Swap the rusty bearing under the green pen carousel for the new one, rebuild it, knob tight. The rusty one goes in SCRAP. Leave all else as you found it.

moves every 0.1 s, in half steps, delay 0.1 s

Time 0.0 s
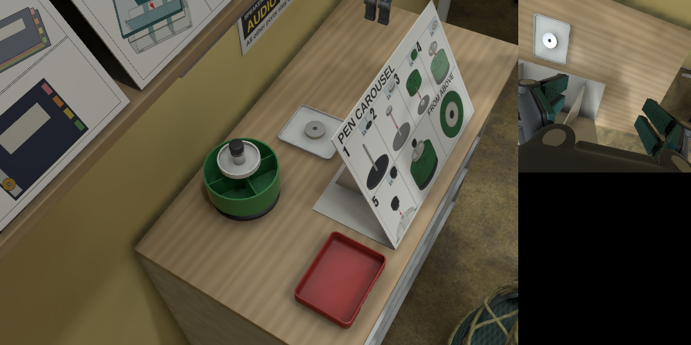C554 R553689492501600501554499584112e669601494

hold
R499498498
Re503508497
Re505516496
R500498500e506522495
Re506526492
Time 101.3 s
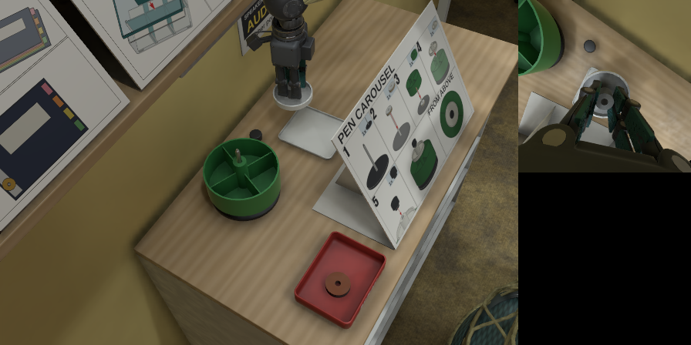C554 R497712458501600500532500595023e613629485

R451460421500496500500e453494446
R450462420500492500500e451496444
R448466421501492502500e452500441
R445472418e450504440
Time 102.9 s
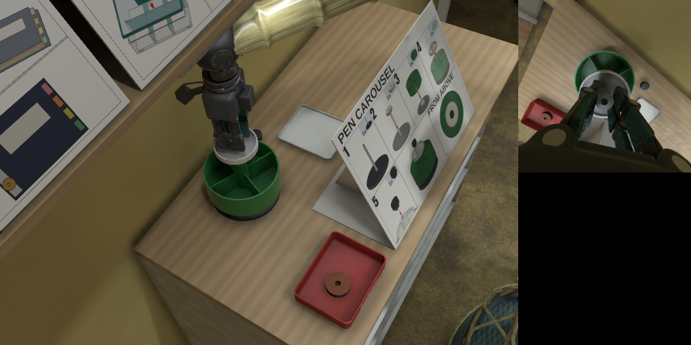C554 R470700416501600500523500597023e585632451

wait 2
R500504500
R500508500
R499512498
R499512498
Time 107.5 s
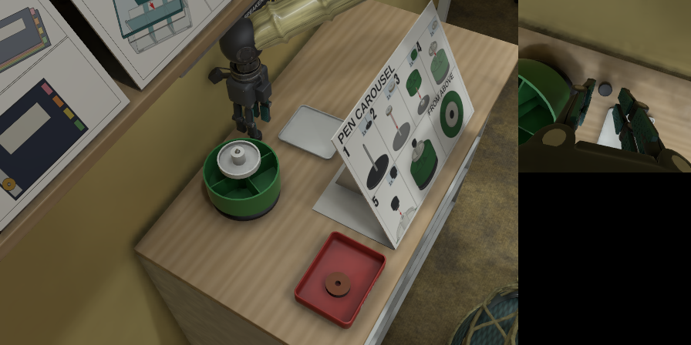C554 R476731452500600500554500584041e590641472

hold
hold
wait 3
R500510500
R500520500
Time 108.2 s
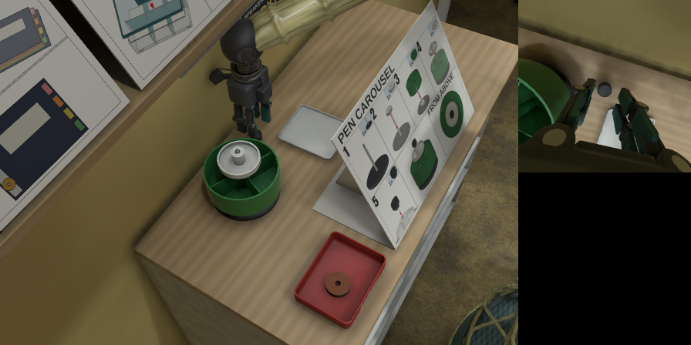C554 R476732452500600500555500584041e591641472

R500532500
R500540500
R502536499
R500526500
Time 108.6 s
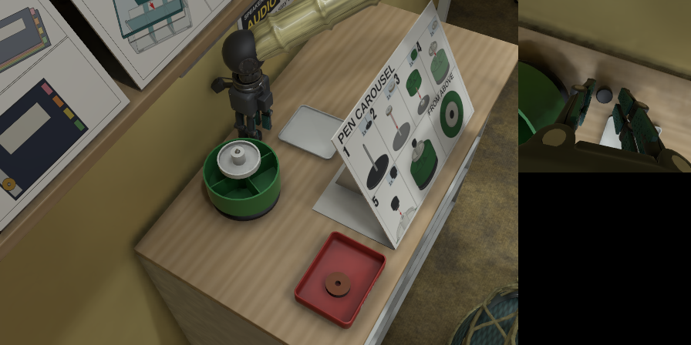C554 R476738452500600500555500584041e589643472

R500514500
R500508500
hold
hold
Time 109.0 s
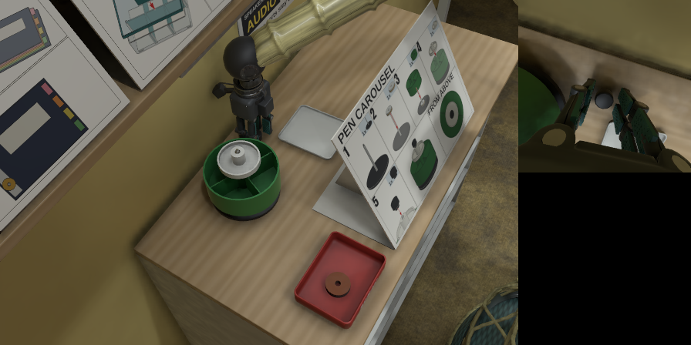C554 R476742452500600500555500584041e588645473

R500498497500500500460
hold
R500500500
hold
hold
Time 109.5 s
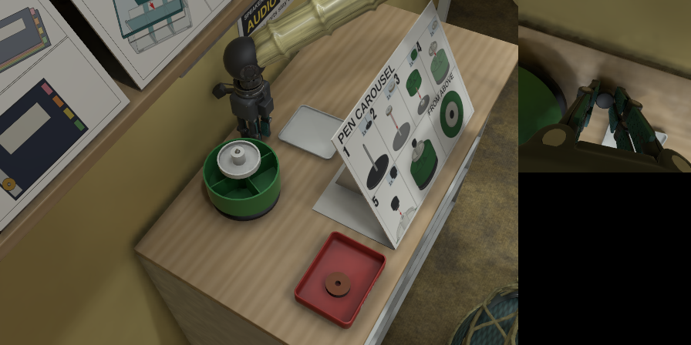C554 R476742452500600500555500584027e588645472

hold
R500484500e503498503
R500464500e507490502
R502436499e512476495
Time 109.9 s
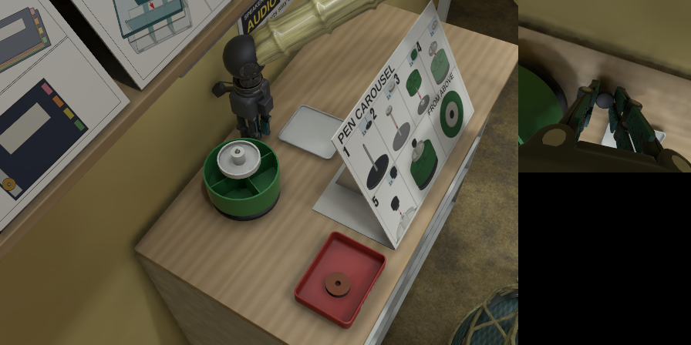C554 R476740452500600500555500584027e588645473

R501416494e512468490
R496408480502496499500e509468482
R492410462499490498500
R491418445499484498500
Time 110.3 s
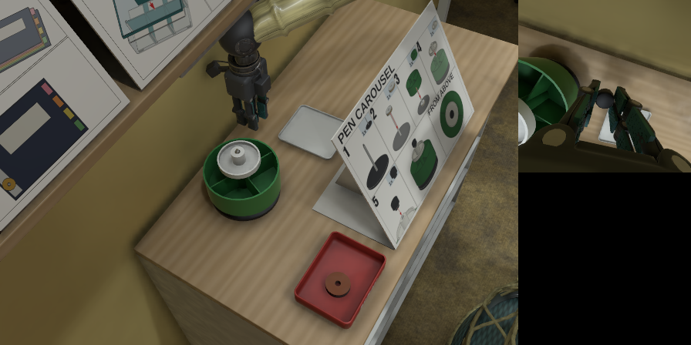C554 R475722449500600500553500585027e591638471

R490424431500480500500
R488436422500478500500
R485446416500476500500e483488457
R484464415500476500500e479496458
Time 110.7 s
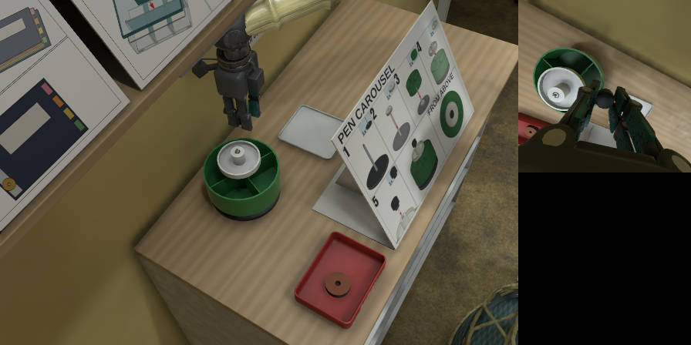C554 R473706433500600500539500592027e590632462

R485478416500478500500e477500459
R489490434500482500500
R493496454500488500500
R498498478
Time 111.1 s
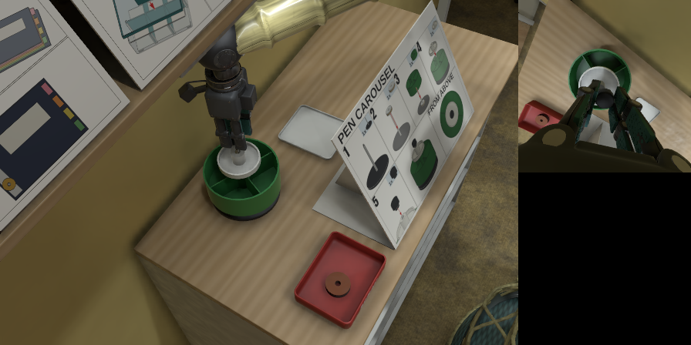C554 R470702417501600501524499597027e585632453

R499500493
hold
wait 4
R500502500
R502504499
